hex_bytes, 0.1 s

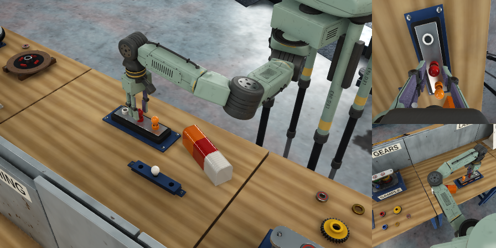R -150 823 1013, 0 100 0, 74 0 67, 35. Base. Camera 1744, 1 66 75, 100 -1 0

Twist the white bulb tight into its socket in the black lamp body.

7CF7DD7547FF7FF771A2A800800800
